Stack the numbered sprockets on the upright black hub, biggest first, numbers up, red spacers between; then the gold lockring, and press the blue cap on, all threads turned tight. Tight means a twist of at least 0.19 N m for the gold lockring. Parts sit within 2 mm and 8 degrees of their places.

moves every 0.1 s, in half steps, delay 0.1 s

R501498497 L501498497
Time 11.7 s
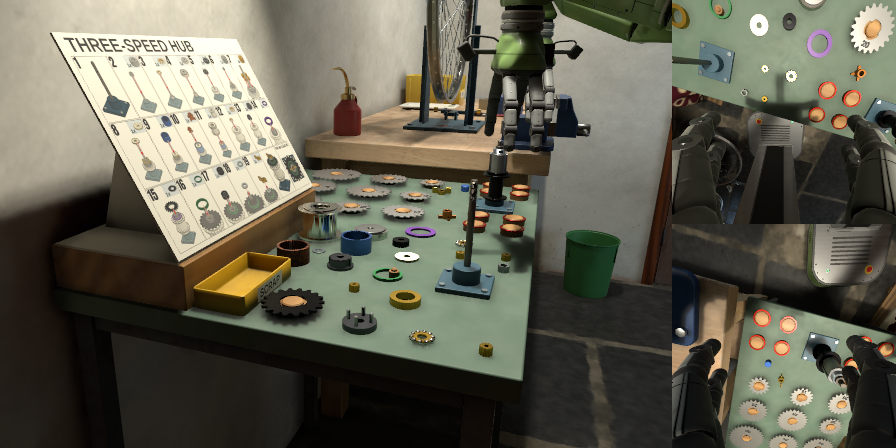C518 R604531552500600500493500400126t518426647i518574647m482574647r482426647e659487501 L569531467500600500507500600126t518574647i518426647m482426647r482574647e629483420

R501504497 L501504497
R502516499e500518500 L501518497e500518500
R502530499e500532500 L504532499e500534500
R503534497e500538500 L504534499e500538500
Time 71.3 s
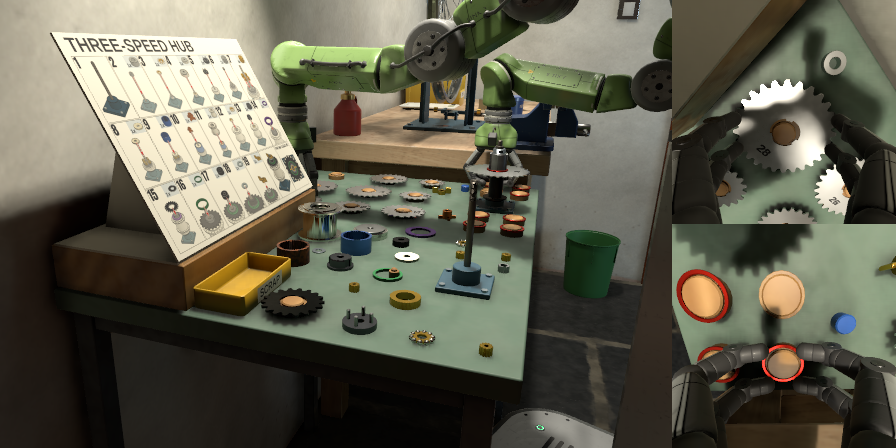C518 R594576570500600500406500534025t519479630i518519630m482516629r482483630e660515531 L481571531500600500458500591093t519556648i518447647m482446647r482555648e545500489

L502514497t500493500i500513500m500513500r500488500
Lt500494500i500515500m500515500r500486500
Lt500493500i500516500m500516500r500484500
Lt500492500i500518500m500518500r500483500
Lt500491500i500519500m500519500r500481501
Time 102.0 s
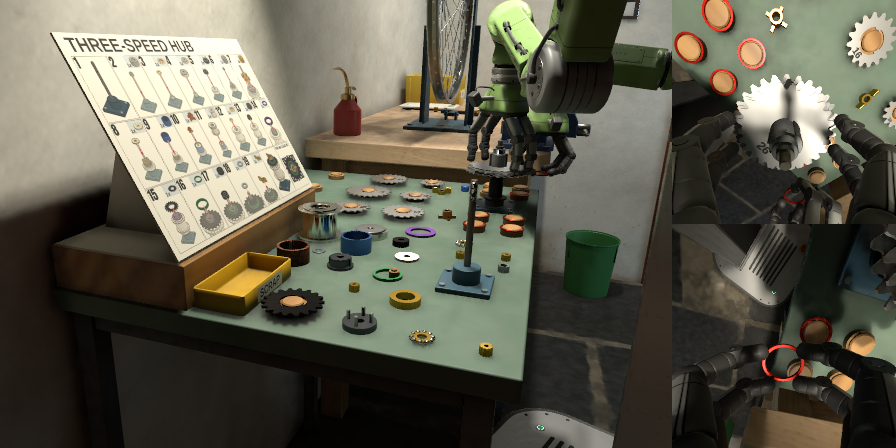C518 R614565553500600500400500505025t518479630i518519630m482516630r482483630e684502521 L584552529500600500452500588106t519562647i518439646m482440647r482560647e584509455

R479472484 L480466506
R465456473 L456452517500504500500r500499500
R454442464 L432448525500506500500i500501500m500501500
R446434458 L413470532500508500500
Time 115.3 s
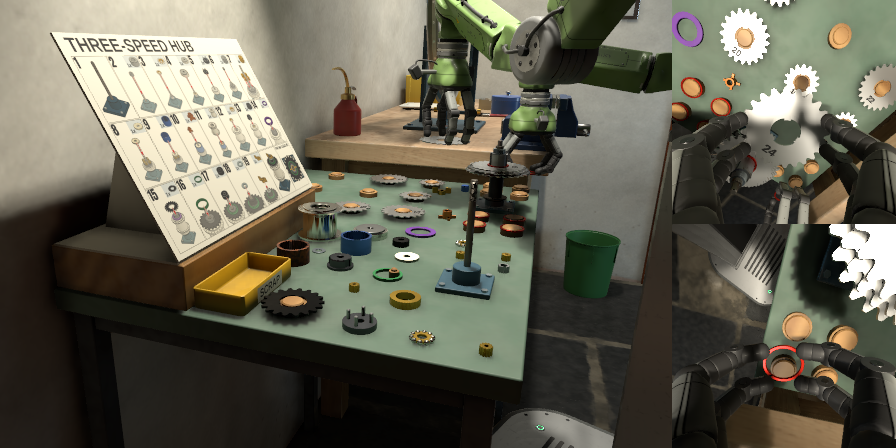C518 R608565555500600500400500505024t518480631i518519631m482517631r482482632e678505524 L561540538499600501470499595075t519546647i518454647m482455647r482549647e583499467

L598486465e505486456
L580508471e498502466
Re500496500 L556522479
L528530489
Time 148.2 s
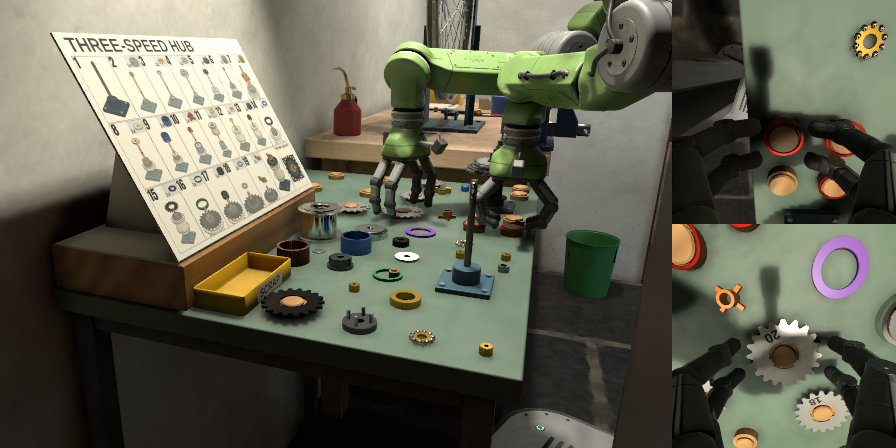C518 R535572513500600500427500432090t519447647i518553647m482554647r482447647e610503529 L580575487500600500406500534042t518529630i518471630m482471630r482529630e590499412

hold
hold
Rt500504500i500499500m500499500r500502500 Lt500496500i500502500m500502500r500497500
Rt500507500i500497500m500496500r500504500 Lt500494500i500505500m500504500r500495500
Rt500506500
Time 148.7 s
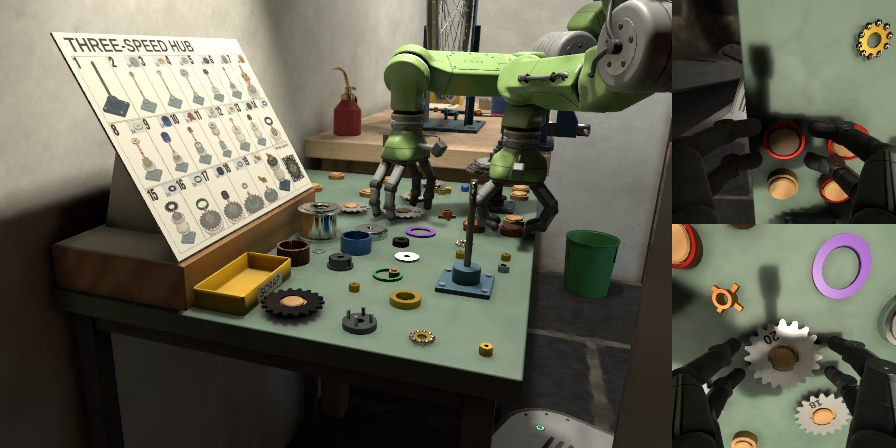C518 R535572513500600500427500432089t519448647i518553647m482553647r482447647e610503529 L581576487500600500406500534041t518529630i518471630m482471630r482528630e590499412

Rt500502500i500496500r500504500 Li500505500m500504500r500495500
Ri500496500m500496500r500504500 Li500505500m500504500r500495500
Rr500504500 Lt500499500m500504500r500495500
Rt500501500i500496500m500496500r500504500 Lt500498500i500504500m500504500r500495500
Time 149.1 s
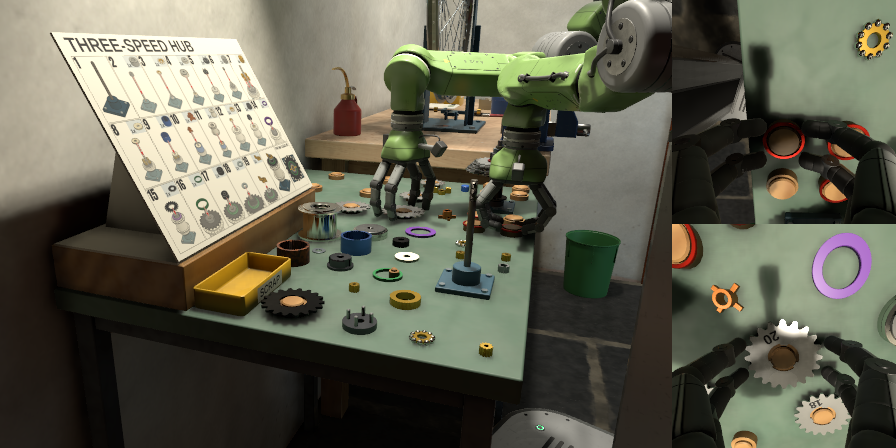C518 R535572513500600500427500432081t519453647i518549647m482550647r482452647e610503529 L580576487500600500406500534030t518523630i518477630m482476630r482522630e590499412

Rt500502500i500496500m500496500r500505500 Lt500497500i500504500m500504500r500495500
Rt500503500i500496500m500496500 Lt500497500i500504500m500504500r500495500
Ri500496500m500496500r500500499 Lt500496500i500499500m500504500r500501500
Rt500503500i500501500m500501500r500499500 Lt500501500i500499500m500505500r500501500
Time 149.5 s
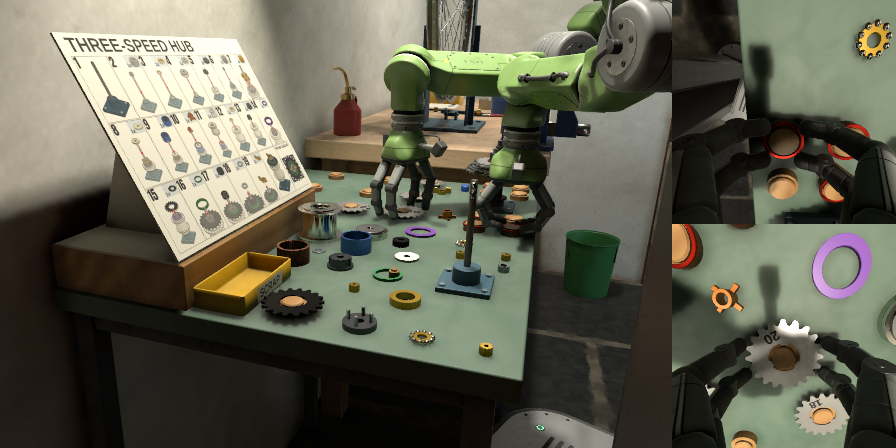C518 R535572513500600500427500432076t519454647i518546647m482546647r482455647e610503529 L580576487500600500406500534025t518521630i518480630m482480630r482518631e590499412

Rt500501500i500497500m500498500r500503500 Lm500505500
Rt500505499i500491499m500491499r500511499 Lm500505500
Lt500499500i500501500m500501500r500499500
Rt500506499i500490499m500490499 Lt500495498i500505498m500505497r500494497
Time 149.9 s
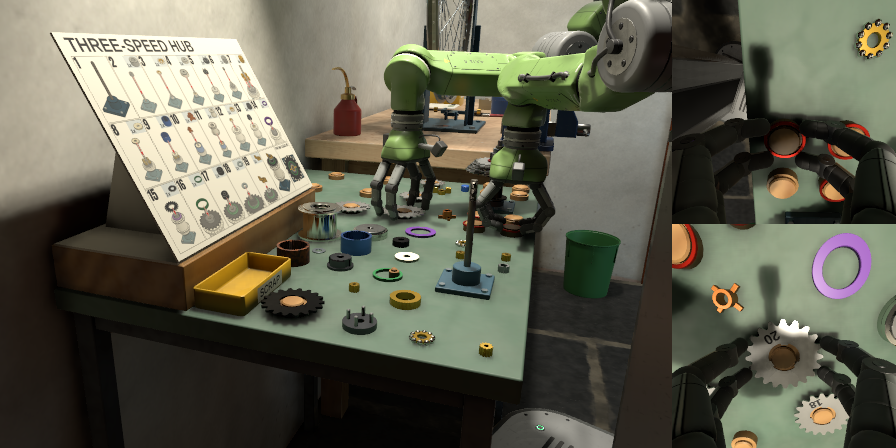C518 R535572513500600500427500432074t519456647i518545647m482545647r482456647e610503529 L581576487500600500406500534027t518522631i518479630m482483631r482519631e590498412

Rt500507500i500490500m500490500r500510500 Lt500492497i500510496m500509495r500489495
Rt500507500i500490499m500491499r500511499 Lt500494498i500508497m500508496r500492497
R503506502t500507500i500490499m500490499r500513499 Lt500496499i500505498m500505498r500496498
R503508502i500489499m500489499r500514499
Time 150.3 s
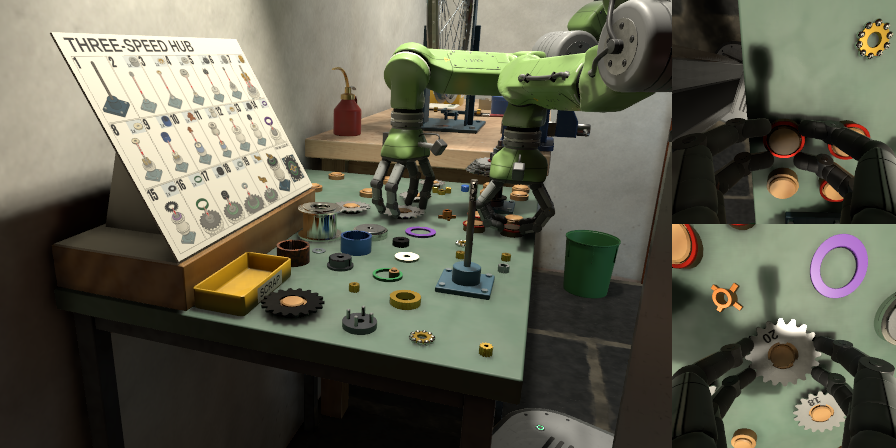C518 R535572513500600500427500431061t519462646i518539646m482538646r482460646e610503528 L581576487500600500406500534024t518520630i518480630m482483630r482518630e590498412

R504510500t500507499i500487498m500487498r500516498
R506512502t500508499i500486498m500486498r500517498
Rt500510499i500484498m500485498r500519498
Ri500483498m500483498r500520497
Rt500512498i500481497m500482497r500522496
Ri500480497m500481496r500523496
R506514502
R506516502
R506518502
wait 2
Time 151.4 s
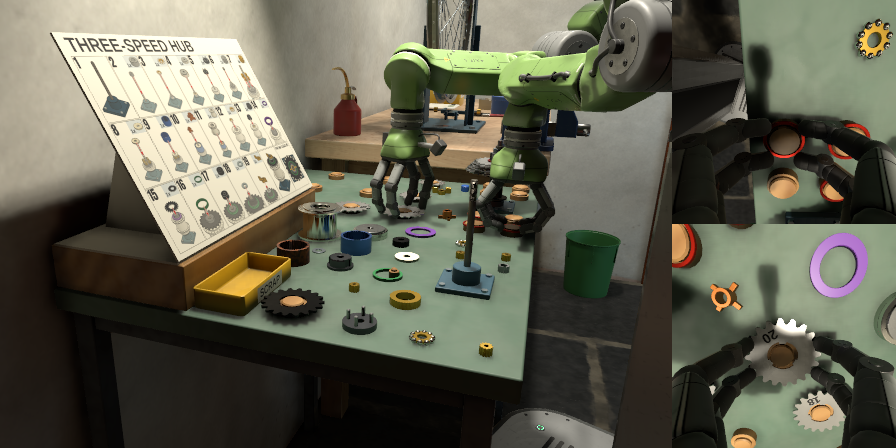C518 R535572513499600500427500431061t519462646i518538646m482538646r482460646e610503528 L581576487500600500406500534024t518520631i518480630m482483630r482518630e590498412

R506508502
R506494502
R508476503 Lr500496499
R512458503
R535442513
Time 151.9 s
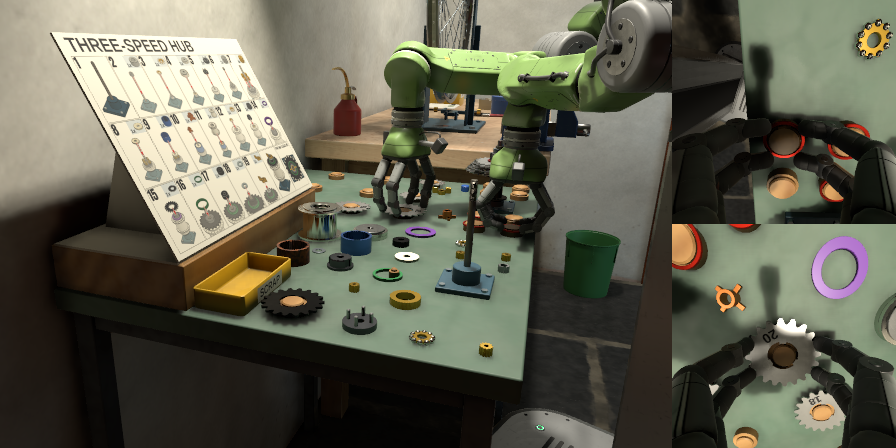C518 R535570513500600500427500431061t519462646i518539646m482538646r482460646e611503529 L581576487500600500406500534024t518520631i518480630m482483630r482518630e590499412

R558434521
R574426526
R580424527
R583422527
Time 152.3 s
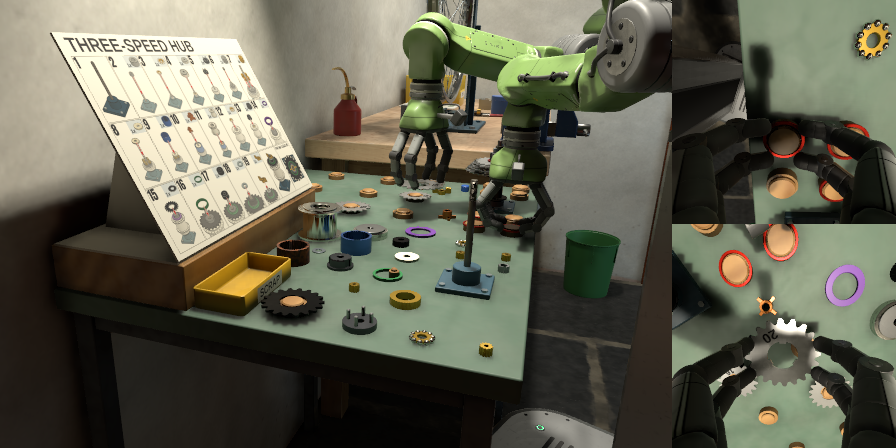C518 R545557516499600500427500431061t519462646i518538646m482538646r482460646e621504531 L580576487500600500406500534024t518520631i518480630m482483630r482518630e590499412

R581422526e564474515 L502498501e500502500
R584426528e535480508 L502486501e498496499
R589434531 L501472506t500496498
R594456531 L495460518
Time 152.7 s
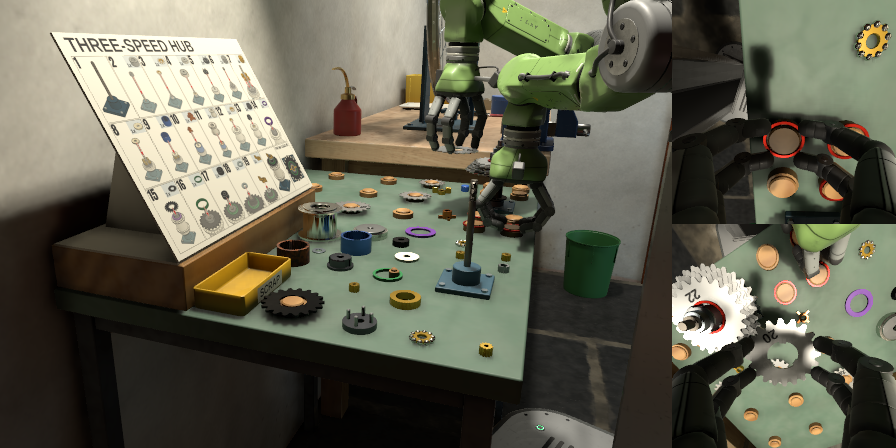C518 R562541522500600500427500431061t519462646i518538646m482538646r482460646e635502534 L581575487500600500406500534024t518520631i518480630m482483630r482518631e591498412

R594482534 L492456531
R577506528 L492460531
R555520521 L495472523
R530530512 L497486512
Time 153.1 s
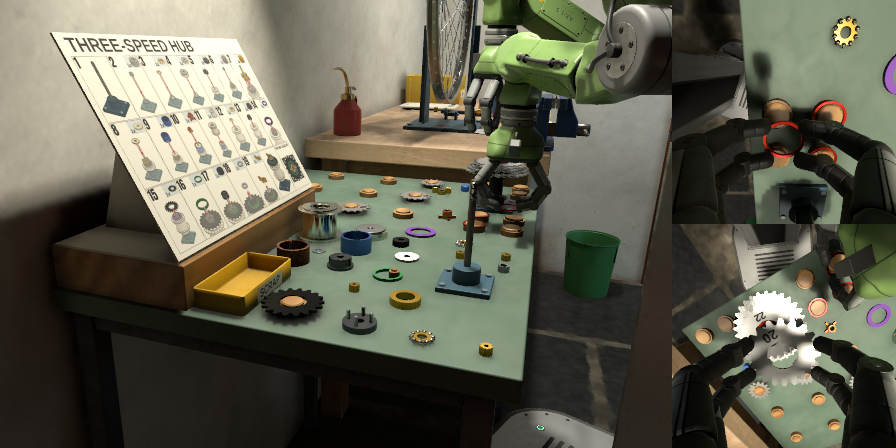C518 R580535528499600500427499431061t519462646i518538646m482538646r482460646e652501537 L579567491500600500406500534024t518520631i518480630m482483630r482518631e591500416

R511532505
R503522499
hold
hold
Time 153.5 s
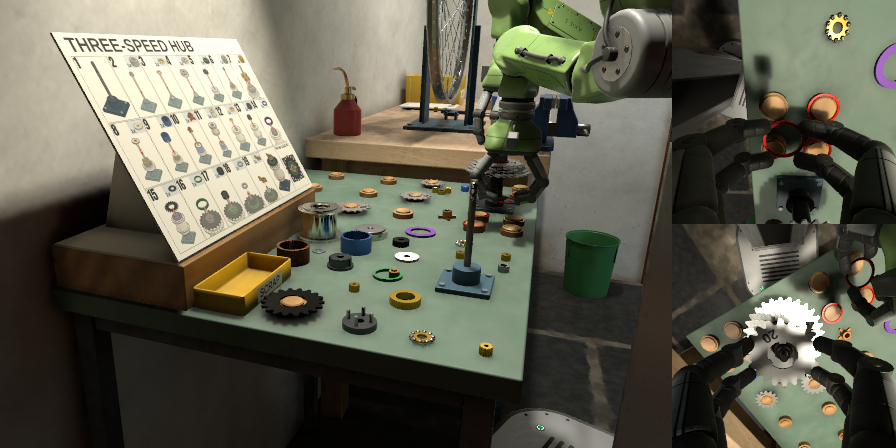C518 R584541530500600500427500432061t519462646i518538646m482538646r482460646e656504538 L579565493500600500406500534024t518520631i518480630m482483630r482518631e591501417

L502500501
hold
hold
hold
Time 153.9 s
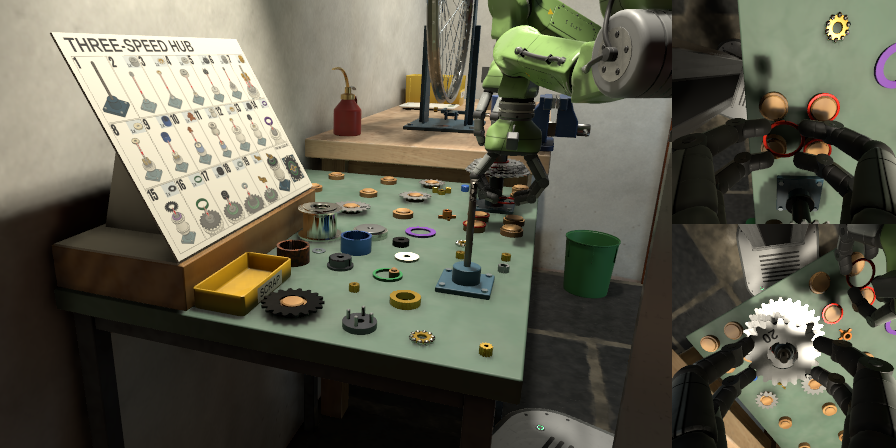C518 R584541530500600500427500431061t519462646i518538646m482538646r482460646e656504538 L579565493500600500406500534024t518520631i518480630m482483630r482518631e591501417

R500500500
hold
R500500500
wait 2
R499502502500502500500
R499506502500504500500
R499508502500504500500
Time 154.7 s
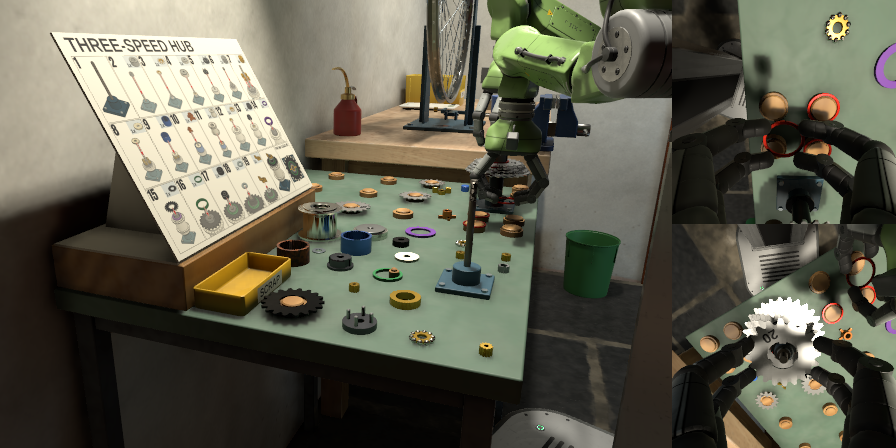C518 R584542530500600500427500432061t519462646i518538646m482538646r482460646e656504538 L579565493500600500406500534024t518520631i518480630m482483630r482518631e591501417

R500508500500504500500
R500510500
R500510500
R500510500
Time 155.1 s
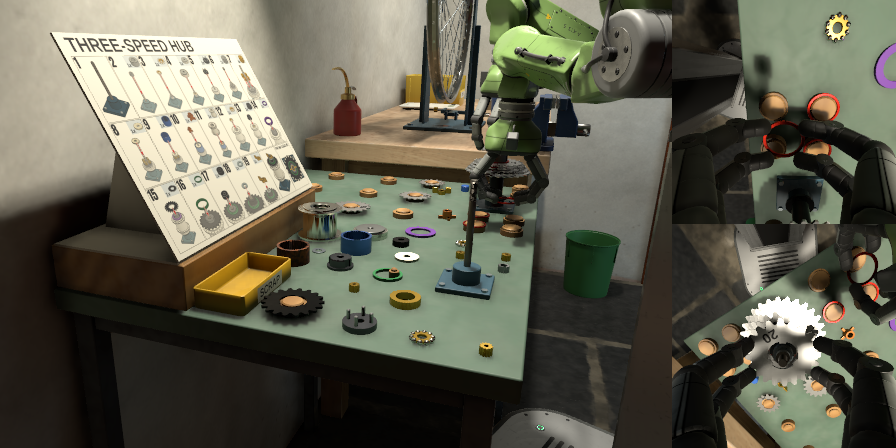C518 R584544530500600500425501434061t519462646i518538646m482538646r482460646e656505538 L579565493500600500406500534024t518520631i518480630m482483630r482518631e591501417

R500510500
R502510501
R502510501
R500510500
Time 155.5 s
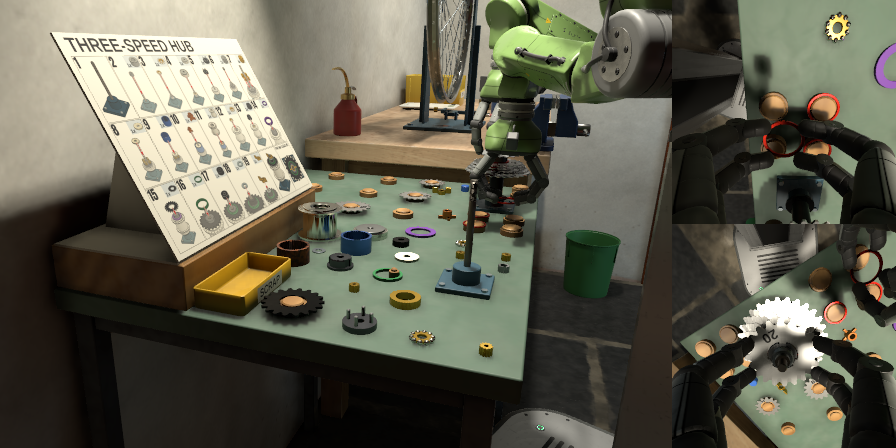C518 R584546530500600500425500434061t519462646i518538646m482538646r482460646e656507538 L579565493500600500406500534024t518520631i518480630m482483630r482518631e591501417

R500510500
R502510501
R502508501
R500506500
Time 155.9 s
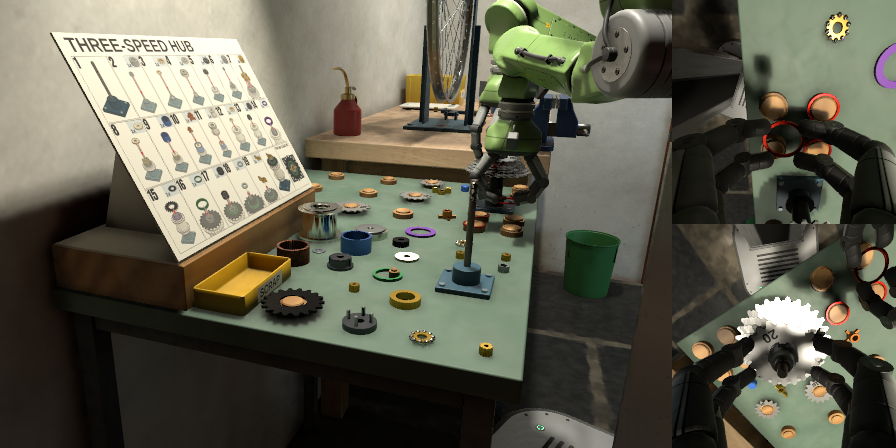C518 R584548530500600500425500434061t519462646i518538646m482538646r482460646e657508538 L579565493500600500406500534024t518520631i518480630m482483630r482518631e591501417

Re507490500
hold
hold
hold
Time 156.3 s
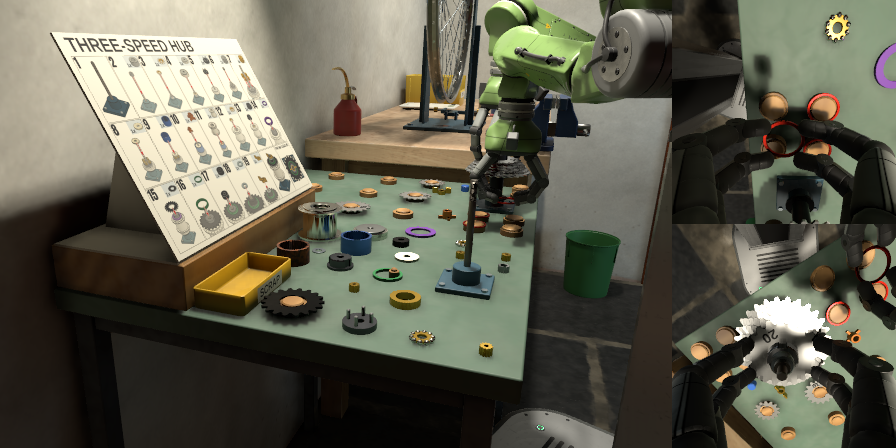C518 R584549530500600500425500434061t519462646i518538646m482538646r482460646e657507538 L579565493500600500406500534024t518520631i518480630m482483630r482518631e591501417

R502502501t499510498i500483497m500483497r500520496
Rt499502500i500493499m500494499r500509499
Rt499493500i500505500m500506500r500496500
Rt499490500i500510500m500511500r500492500
R500498500t500489500i500511500m500512500r500490500
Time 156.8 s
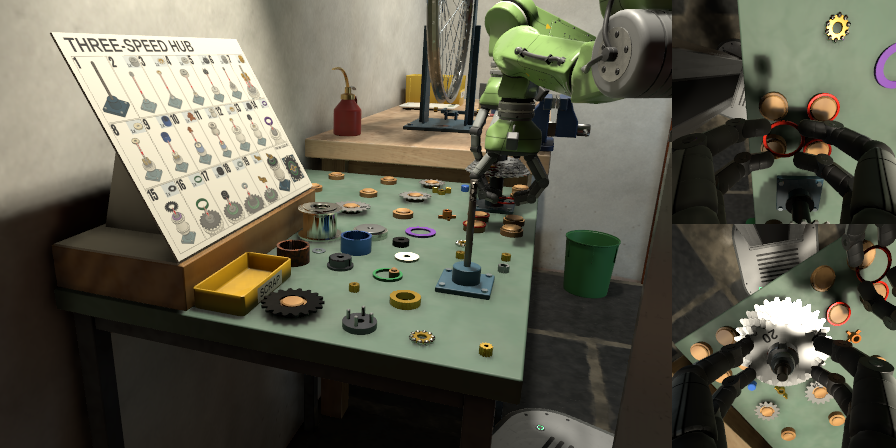C518 R584549530500600500425500434064t518459646i518539646m482539646r482459646e657507538 L579565493500600500406500534024t518520631i518480630m482483630r482518631e591501417

R500496500t500494500m500508500r500493500 L501498503
R501480506t500498500i500503500m500503500r500497500 L503488514
R505464515 L504476527
R508446536 L507458545
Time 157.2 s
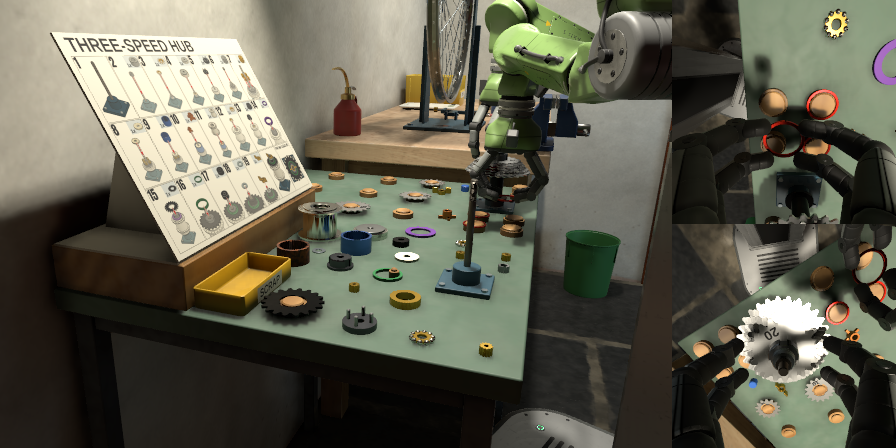C518 R584546530500600500425500434082t518451646i518549646m482549646r482451647e657507538 L579563495500600500406500534024t518520631i518480630m482483630r482518631e591501418

R509440560500502500500 L509444560
R504460586 L512434570
R496488602 L512432574
R482510607 L513434577
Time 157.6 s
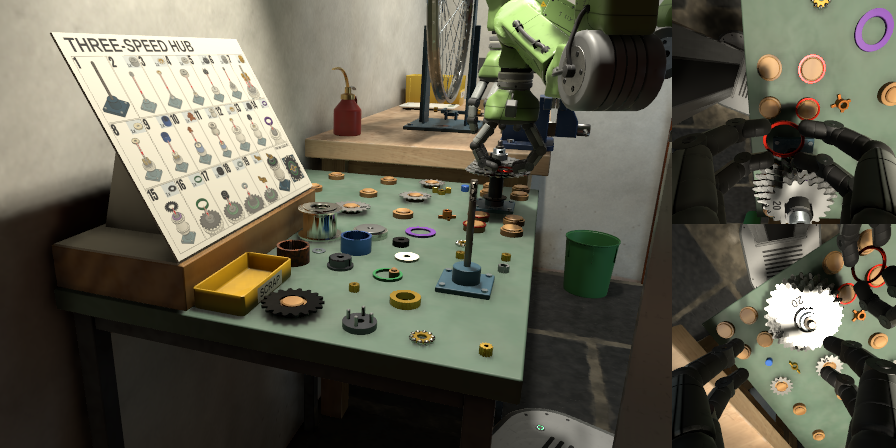C518 R585537544500600500424500434082t518451646i518549646m482549647r482451647e657500536 L581552507500600500406500534024t518520631i518480630m482483630r482518631e586506430

R467518604 L513438580
R452520597502502501500 L513454580
R440520587502502501500 L510474577
R432518577 L508498558
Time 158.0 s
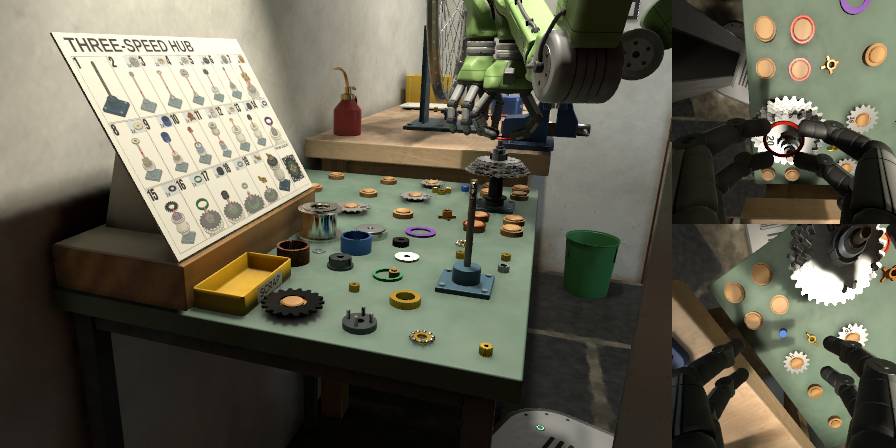C518 R577540565500600499424499435082t518451646i518549646m482549647r482451647e647501538 L584541524500600500406500534024t518520631i518480630m482483630r482518631e584505450

R429514566 L506518532
R442510546 L504528512i500506497m500504499r500497499
R461506527 L502526501t500496497
R481502511 L502516497
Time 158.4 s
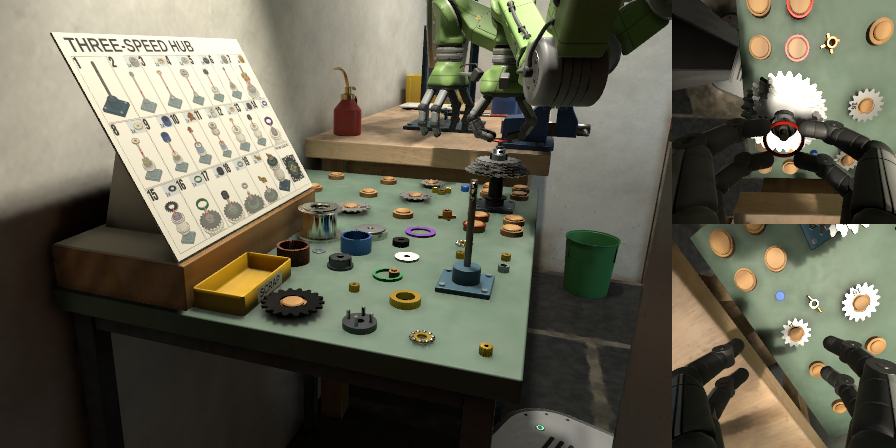C518 R565544578501600499424500435082t518451646i518549646m482549647r482451647e632501545 L584544530500600499406500534024t518520631i518480630m482483631r482518631e584507458

R493500503502502501500
R501500498
hold
hold
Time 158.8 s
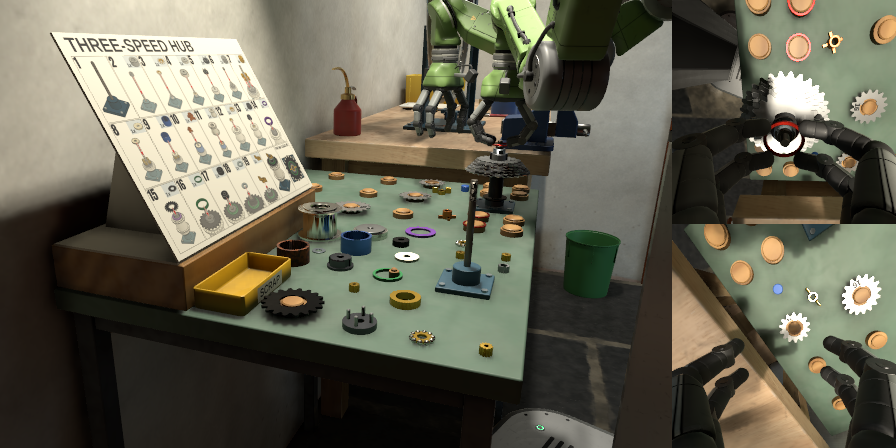C518 R563544578500600500423500436082t518451646i518549646m482549647r482451647e630502546 L585546530500600500406500534024t518520630i518480630m482483631r482518631e584508458

hold
R499498497 L499500497
hold
hold
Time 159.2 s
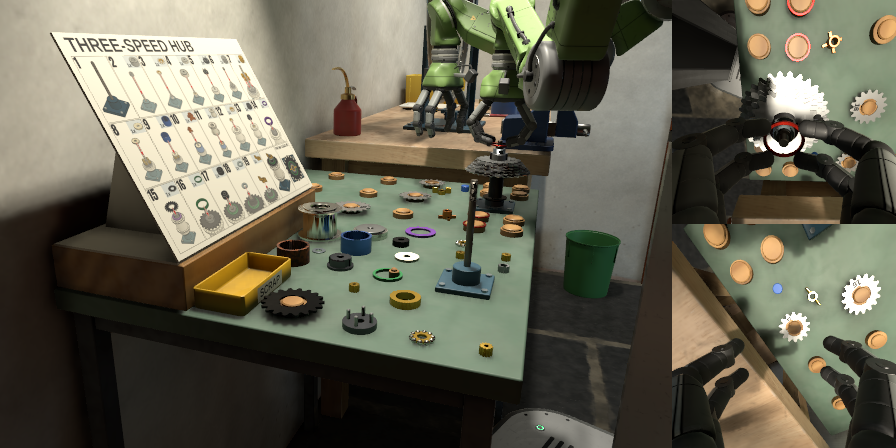C518 R563544578500600500423500436082t518451646i518549646m482549647r482451647e630502546 L584546530500600500406500534024t518520630i518480630m482483631r482518631e584508458

hold
L501500498
L501504498
L501508498
L501510498
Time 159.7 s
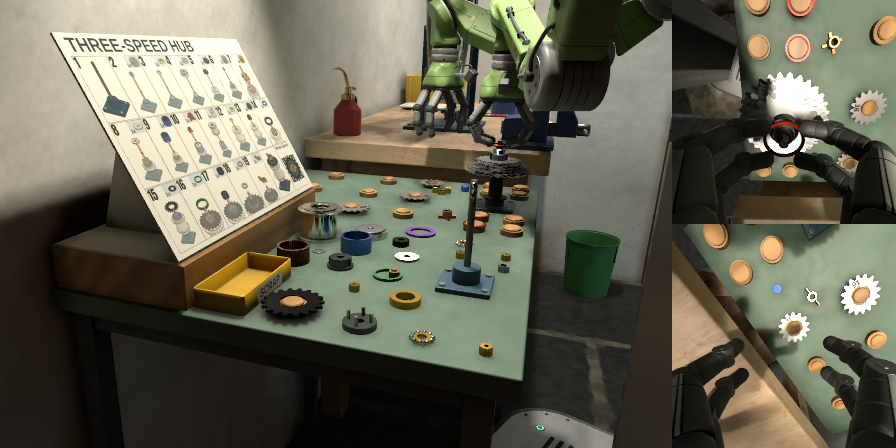C518 R563544578500600500423500436082t518451646i518549646m482549647r482451647e630502546 L584546530500600500406500534024t518520630i518480630m482483631r482518631e584509457

L502510497
L501510498
L501510498
L501510498
